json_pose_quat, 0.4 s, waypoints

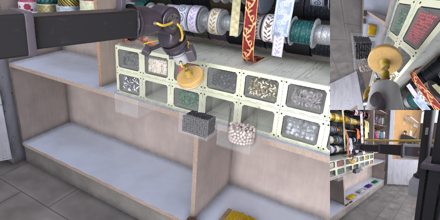R 262 983 729, 11 50 -86, -50 77 39, 0. Camera 773 153 1041, -53 75 -40, 81 59 1
{"arm": {"position": [0.262, 0.983, 0.729], "rotation": [0.118, -0.235, 0.934, 0.241], "gripper": 0.000}}

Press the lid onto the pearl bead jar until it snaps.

{"arm": {"position": [0.400, 0.984, 0.727], "rotation": [0.048, -0.245, 0.966, 0.072]}}
